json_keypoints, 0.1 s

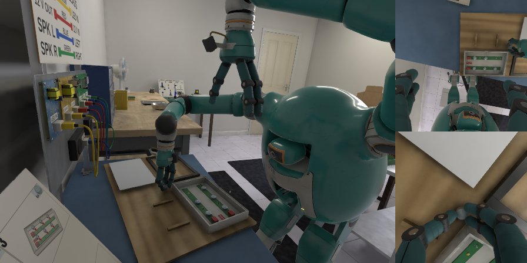R 483 -232 31, -1 -1 -100, -75 -66 1, 11, tips 0 -15 146, 12 12 147, -12 13 147. L 437 44 381, 0 0 -100, 0 -100 0, 126, tips 0 75 145, 12 -74 147, -12 -74 147. Base. Camera 732 414 445, -48 -83 -28, -87 48 7
{"right": {"points": [484.1, -231.7, 150.6, 495.1, -222.2, 30.5, 471.7, -242.8, 30.8], "thumb": [0.0, -15.5, 145.7], "index": [11.5, 12.4, 146.6], "middle": [-11.5, 13.2, 146.5]}, "left": {"points": [437.5, 44.4, 501.1, 437.5, -28.7, 381.1, 437.5, 117.4, 381.1], "thumb": [0.0, 75.1, 145.4], "index": [11.5, -74.0, 146.6], "middle": [-11.5, -74.0, 146.6]}, "base": [0.0, 0.0, 0.000]}

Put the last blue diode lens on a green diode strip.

{"right": {"points": [482.4, -229.9, 165.8, 493.1, -222.4, 45.7, 470.2, -238.8, 45.9], "thumb": [0.0, -13.5, 145.1], "index": [11.5, 11.4, 145.8], "middle": [-11.5, 12.1, 146.1]}, "left": {"points": [437.4, 44.5, 501.2, 437.4, -28.6, 381.2, 437.4, 117.5, 381.2]}}
